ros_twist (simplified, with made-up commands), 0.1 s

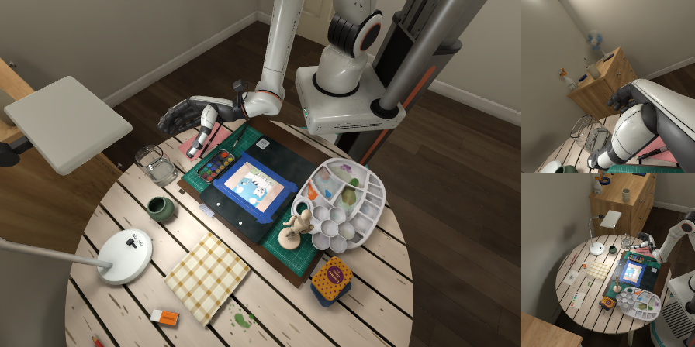R 607 225 112, 71 61 -35, 65 -76 0, 118, tips 21 -3 177, 30 136 178, 6 136 178, -18 137 173, -39 139 150. Camera 402 651 596, -5 -50 -86, -99 10 0

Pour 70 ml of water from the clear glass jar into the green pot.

twist: {linear: {x: 0.087, y: 0.069, z: -0.049}, angular: {x: 0.00, y: 0.00, z: 0.00}}
gripper: {position: 0.110}
thumb: {thumb_x: 0.000, thumb_y: 0.000, thumb_z: 0.000}
index: {index_x: 0.000, index_y: 0.000, index_z: 0.000}
middle: {middle_x: 0.000, middle_y: 0.000, middle_z: 0.000}
ring: {ring_x: 0.000, ring_y: 0.000, ring_z: 0.000}
little: {little_x: -0.002, little_y: -0.048, little_z: 0.015}
